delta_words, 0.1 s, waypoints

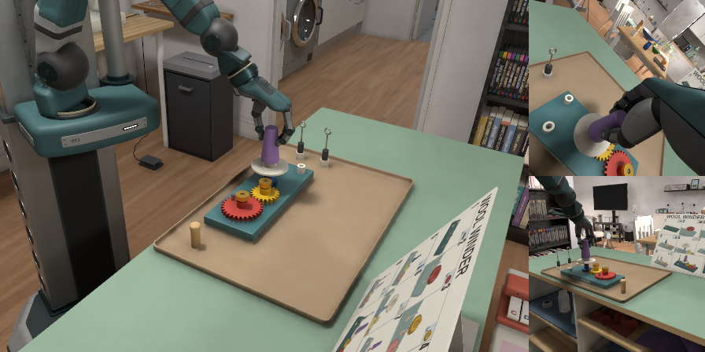R 36 483 966, 2 100 3, 94 0 -35, 24, tips 15 25 124, 20 65 125, 3 64 125. Camera 640, 2 52 86, 100 -4 0

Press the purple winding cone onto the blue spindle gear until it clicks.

R right 0 tipaway 0 close 14t504532488i500477491m501490496
